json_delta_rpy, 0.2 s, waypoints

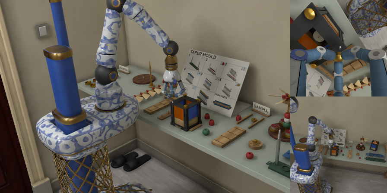R 314 -191 160, 0 1 -100, -41 91 1, 13, tips 0 -15 132, 13 7 132, -12 6 132. Base. Camera -738 -1346 891, 55 72 -42, 77 -63 -8

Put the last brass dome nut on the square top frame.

{"arm": {"position": {"x": -0.1, "y": -4.3, "z": -3.8}, "rotation": {"roll": -0.2, "pitch": 0.0, "yaw": 0.4}, "grip": 0.00, "thumb": {"thumb_x": 0.0, "thumb_y": 6.7, "thumb_z": -4.0}, "index": {"index_x": -10.1, "index_y": -4.8, "index_z": -6.1}, "middle": {"middle_x": 8.9, "middle_y": -4.7, "middle_z": -6.0}}}
